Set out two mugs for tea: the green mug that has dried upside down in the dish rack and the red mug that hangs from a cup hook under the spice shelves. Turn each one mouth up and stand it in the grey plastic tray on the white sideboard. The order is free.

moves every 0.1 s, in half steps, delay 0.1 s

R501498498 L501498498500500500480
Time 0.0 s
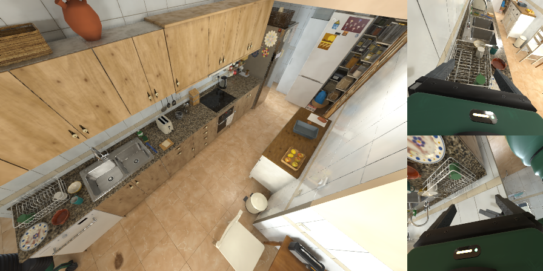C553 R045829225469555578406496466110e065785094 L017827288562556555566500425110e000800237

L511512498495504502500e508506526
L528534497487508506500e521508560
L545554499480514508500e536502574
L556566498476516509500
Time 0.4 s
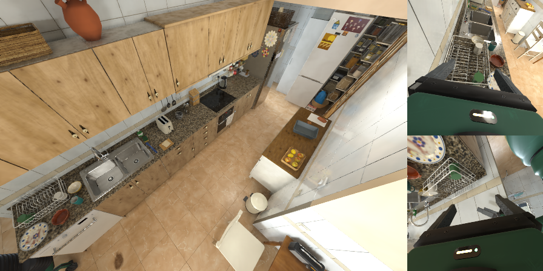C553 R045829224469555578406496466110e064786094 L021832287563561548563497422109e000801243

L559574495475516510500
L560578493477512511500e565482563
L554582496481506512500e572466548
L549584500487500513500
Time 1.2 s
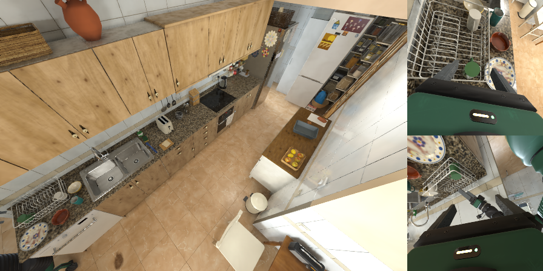C553 R045829225469555578406496466110e064785094 L043869289553580530561489422090e000790267

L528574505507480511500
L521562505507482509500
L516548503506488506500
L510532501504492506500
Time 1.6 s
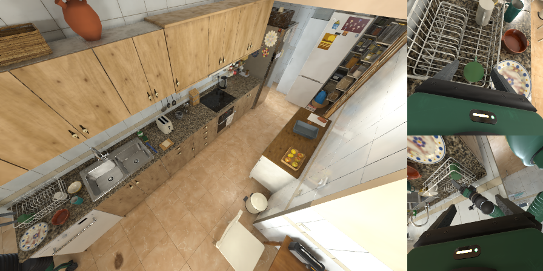C553 R046829225469555578406496466110e064785094 L049885291542582540571498430090e000791276

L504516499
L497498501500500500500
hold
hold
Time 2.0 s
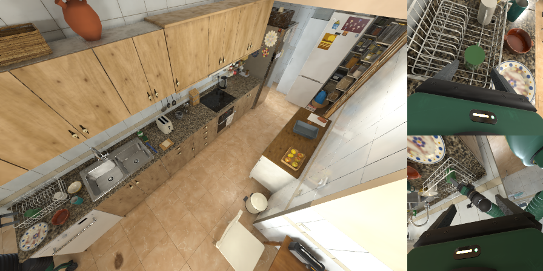C553 R045829225469555578406496466110e064785094 L050888291540582541572499431090e000793278

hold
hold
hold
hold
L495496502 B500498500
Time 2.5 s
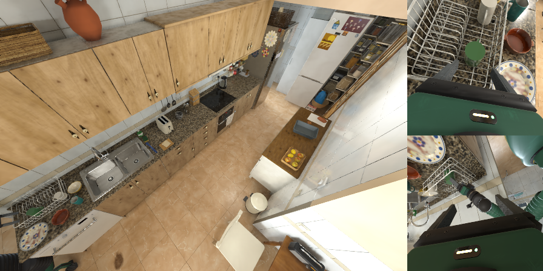C553 R045829225469555578406496466110e064785094 L050888291540582541572499431090e000793278

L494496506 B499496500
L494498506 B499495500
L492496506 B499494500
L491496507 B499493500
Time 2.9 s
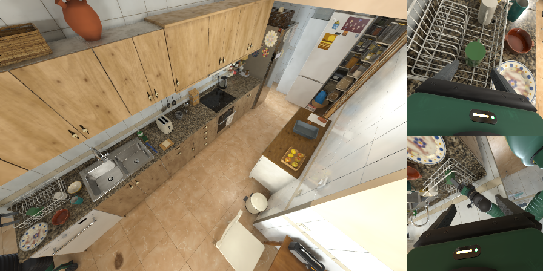C553 R046829224469555578406496466110e065785093 L050888291540582541572499431090e000793276

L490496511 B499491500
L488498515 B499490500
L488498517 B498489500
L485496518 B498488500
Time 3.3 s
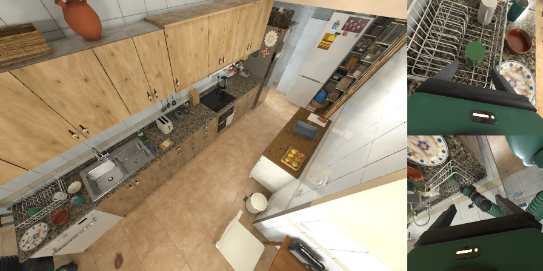C553 R049829220469555578406496466110e068785090 L050888291540582541572499431090e000793273

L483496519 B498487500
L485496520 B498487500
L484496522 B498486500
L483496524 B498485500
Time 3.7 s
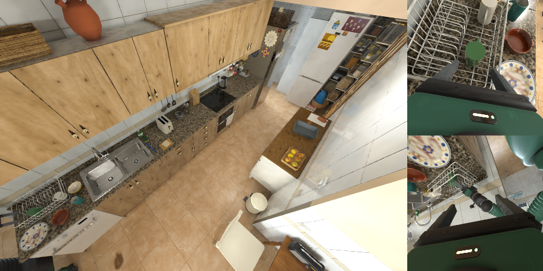C553 R052829215469555578406496466110e071785085 L050888291540582541572499431090e000792267

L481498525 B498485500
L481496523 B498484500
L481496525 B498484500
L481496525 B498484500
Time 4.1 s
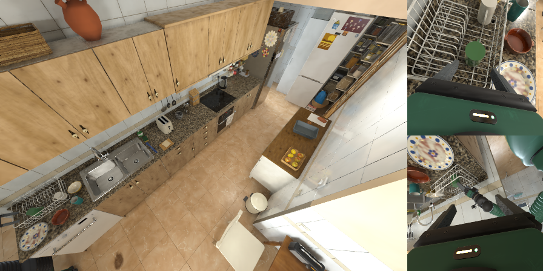C553 R056829210469555578406496466110e075785079 L050888291540582541572499431090e000792260

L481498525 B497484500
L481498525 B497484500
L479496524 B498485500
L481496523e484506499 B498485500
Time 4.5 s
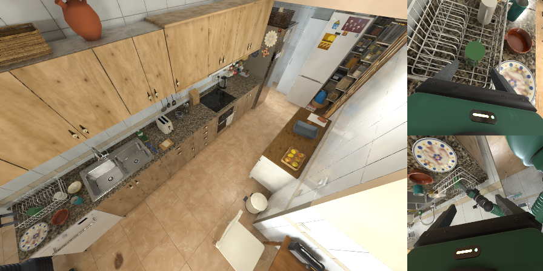C553 R060829203469555578406496466110e079785073 L050888291540582541572499431090e000792253

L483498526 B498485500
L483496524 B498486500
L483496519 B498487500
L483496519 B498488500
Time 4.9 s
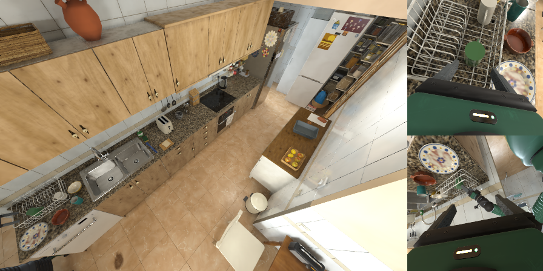C553 R064829198469555578406496466110e083785068 L050888291540582541572499431090e000793247

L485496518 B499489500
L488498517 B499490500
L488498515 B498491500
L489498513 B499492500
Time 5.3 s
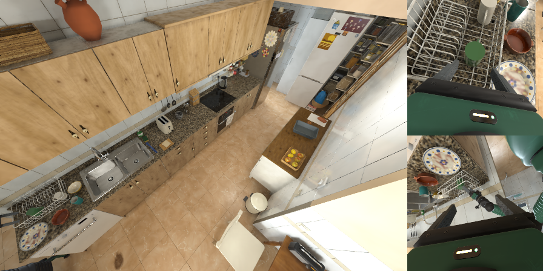C553 R067829194469555578406496466110e086785064 L050888291540582541572499431090e000793242

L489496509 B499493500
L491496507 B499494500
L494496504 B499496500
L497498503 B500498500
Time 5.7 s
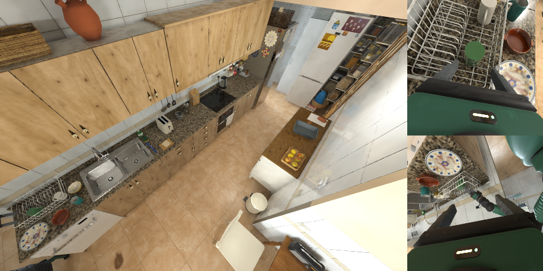C553 R068829192469555578406496466110e087785061 L050888291540582541572499431090e000793239

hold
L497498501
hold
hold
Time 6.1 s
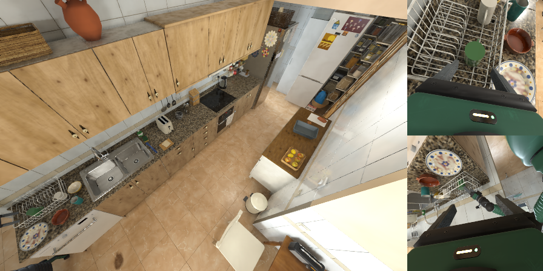C553 R069829192469555578406496466110e088785061 L050888291540582541572499431090e000794239

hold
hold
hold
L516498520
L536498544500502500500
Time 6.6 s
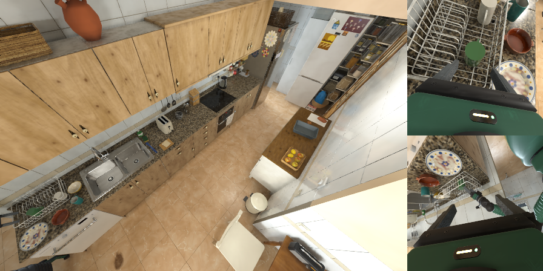C553 R069829191469555578406496466110e088785060 L050888291540582541572499431090e000794239

L546502558
L547508561502502501500
L536524544
L519538524502500501500
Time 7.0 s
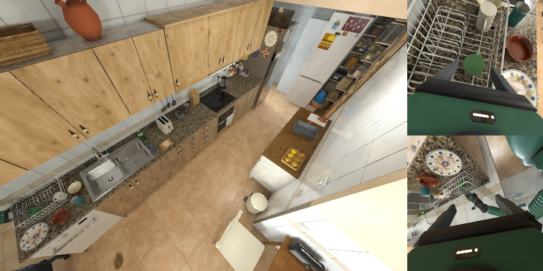C553 R069829192469555578406496466110e088785061 L057889301541582540572499430090e000800246

L509540510
L505536504
L502536501
L502534501e506528513
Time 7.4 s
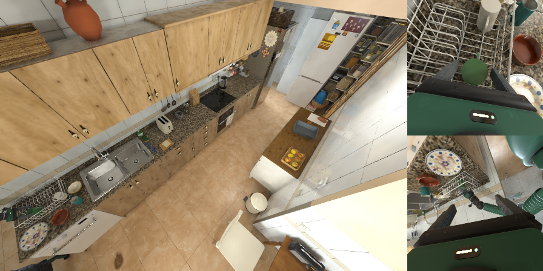C553 R069829192469555578406496466110e088785060 L062897306540582541571500430090e000806250

L500532500e502528511
L500524500
L499510497
hold
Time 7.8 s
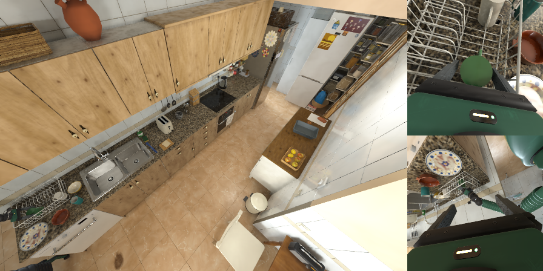C553 R069829192469555578406496466110e088785060 L062905307540582541571500430090e000811253

L499496497
hold
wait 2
L499496497
L499494496
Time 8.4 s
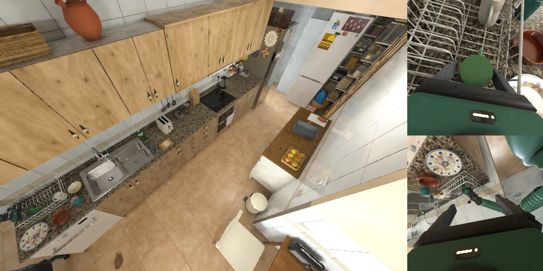C553 R069829192469555578406496466110e088785060 L062906307540582541571500430090e000811253

hold
hold
hold
L498496499500500500460
L499496497500500500460
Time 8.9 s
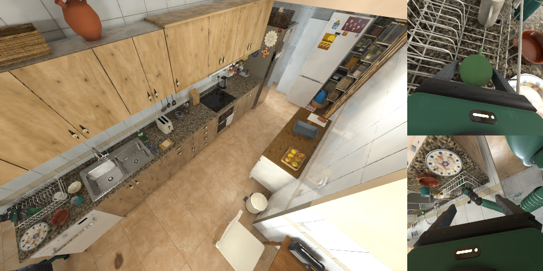C553 R069829192469555578406496466110e088785060 L062906307540582541571500430090e000811252

L499496497500500500460
L499496497500500500460
L499496497500500500490
L499496497500500500490
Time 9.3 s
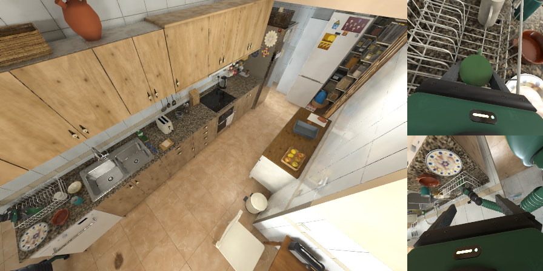C553 R069829192469555578406496466110e088785060 L062906307540582541571500430070e000811252

L499484497500500500490
L499464497
L499442497
L499424496
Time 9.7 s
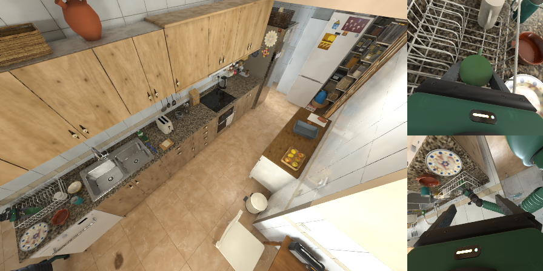C553 R069829192469555578406496466110e088786060 L062903307540582541571500430070e000809252

L501412496
L501402498
L500404500e488470481
L501416498e488480485
